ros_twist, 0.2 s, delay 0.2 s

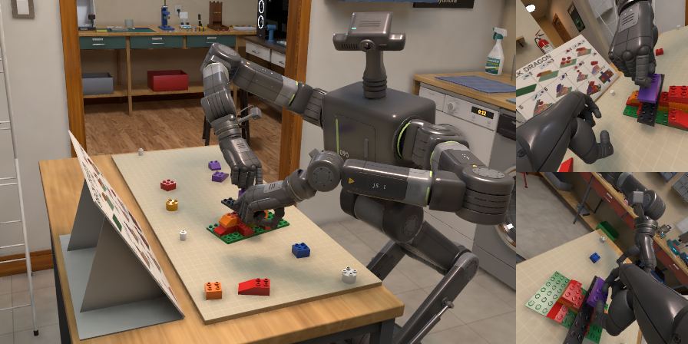R 472 8 112, -1 0 -100, -4 100 0, 8, tips 18 30 107, 18 61 108, 6 45 63, -10 43 56, -22 41 51. L 530 129 93, 4 -30 -95, -74 63 -23, 14, tips 18 -26 107, 17 -67 107, 6 -43 74, -10 -40 66, -21 -39 60. Base. Camera 1183 1043 642, -55 -76 -35, -82 57 4

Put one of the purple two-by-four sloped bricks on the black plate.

right_twist: {linear: {x: -0.002, y: 0.003, z: -0.005}, angular: {x: 0.00, y: 0.00, z: 0.00}}
right_gripper: {position: 0.000}
right_thumb: {thumb_x: 0.000, thumb_y: 0.000, thumb_z: 0.000}
right_index: {index_x: 0.000, index_y: 0.000, index_z: 0.000}
right_middle: {middle_x: 0.000, middle_y: 0.000, middle_z: 0.000}
right_ring: {ring_x: 0.000, ring_y: 0.000, ring_z: 0.000}
right_little: {little_x: 0.000, little_y: 0.000, little_z: 0.000}
left_twist: {linear: {x: -0.001, y: -0.003, z: 0.001}, angular: {x: 0.00, y: 0.00, z: 0.00}}
left_gripper: {position: 0.014}
left_thumb: {thumb_x: 0.000, thumb_y: 0.000, thumb_z: 0.000}
left_index: {index_x: 0.000, index_y: 0.000, index_z: 0.000}
left_middle: {middle_x: 0.000, middle_y: 0.000, middle_z: 0.000}
left_ring: {ring_x: 0.000, ring_y: 0.000, ring_z: 0.000}
left_little: {little_x: 0.000, little_y: 0.000, little_z: 0.000}
cmd_vel: {linear: {x: 0.000, y: 0.000}, angular: {z: 0.00}}
